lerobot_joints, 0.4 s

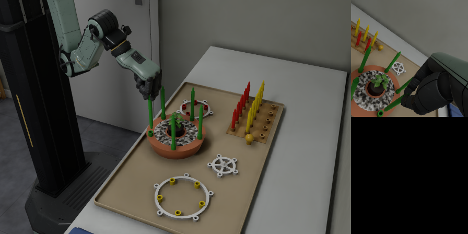R joints 22 1 138 15 -102 -14, 490 -85 228, 4 1 -100, 100 2 4, 0, tips 20 46 149, 22 67 150, 8 54 76, -14 52 67. Torso joints 691. Base. Camera 1055 -924 907, -39 70 -60, 87 49 0
{"j1.pos": 21.5, "j2.pos": 1.2, "j3.pos": 137.9, "j4.pos": 15.1, "j5.pos": -101.7, "j6.pos": -14.4, "grip.pos": 0, "thumb_x.pos": 19.9, "thumb_y.pos": 45.7, "thumb_z.pos": 148.9, "index_x.pos": 21.8, "index_y.pos": 67.0, "index_z.pos": 150.2, "middle_x.pos": 8.4, "middle_y.pos": 54.5, "middle_z.pos": 75.6, "ring_x.pos": -13.6, "ring_y.pos": 52.2, "ring_z.pos": 67.3, "t1.pos": 690.6, "forward.pos": 0.0, "left.pos": 0.0, "turn_left.pos": 0.0}

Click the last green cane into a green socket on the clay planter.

{"j1.pos": 21.0, "j2.pos": -0.5, "j3.pos": 137.5, "j4.pos": 14.4, "j5.pos": -100.0, "j6.pos": -14.8, "grip.pos": 0, "thumb_x.pos": 22.2, "thumb_y.pos": 53.7, "thumb_z.pos": 146.7, "index_x.pos": 23.2, "index_y.pos": 59.4, "index_z.pos": 147.8, "middle_x.pos": 8.4, "middle_y.pos": 54.5, "middle_z.pos": 75.6, "ring_x.pos": -13.5, "ring_y.pos": 52.2, "ring_z.pos": 67.3, "t1.pos": 690.6, "forward.pos": 0.1, "left.pos": 0.0, "turn_left.pos": 0.0}
